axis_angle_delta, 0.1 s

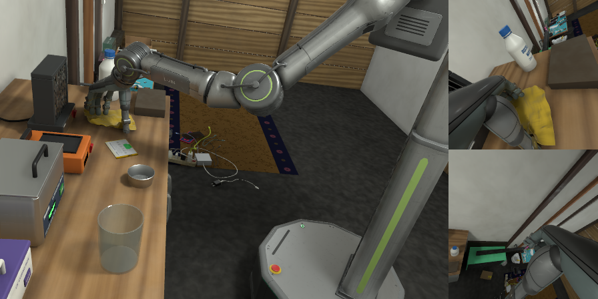R 672 -23 1725, 0 0 -100, 100 0 0, 114, tips 18 -13 147, 25 124 148, 5 125 149, -15 125 145, -33 123 122. L 713 494 818, -1 1 -100, -96 27 1, 114, tips 18 13 147, 25 -116 150, 5 -122 149, -15 -125 145, -33 -122 123. Camera -11 1275 1365, 36 -79 -50, -85 -49 17

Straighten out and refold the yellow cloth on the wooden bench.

right position: 0.1 0.1 0.0; thumb: 0.0 0.0 0.0
left position: -0.2 -0.1 0.9; rotation: 0.07 1.00 -0.03 1.4; thumb: 0.0 0.0 0.0; index: 0.0 -0.6 -0.1; middle: 0.0 -0.2 0.0; ring: 0.0 0.0 0.0; little: 0.0 0.0 0.0
